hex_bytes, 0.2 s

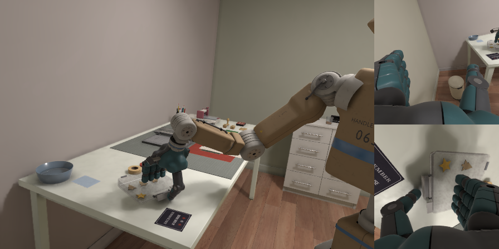R -61 460 861, -24 95 22, -66 -32 68, 86, tips 0 -56 180, 43 57 184, 14 57 184, -14 57 184, -43 57 184. L 214 249 189, -96 10 25, 27 24 93, 156, tips 0 97 180, 43 -93 183, 14 -93 183, -14 -93 183, -43 -93 183. Camera 510, 2 24 97, 100 -7 0

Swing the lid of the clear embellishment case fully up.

7B57DD7C475D83979D6A88008008008008008008008008008008008008008008007FA7F87F7801800800000800800800800800800800800800800800800800800800
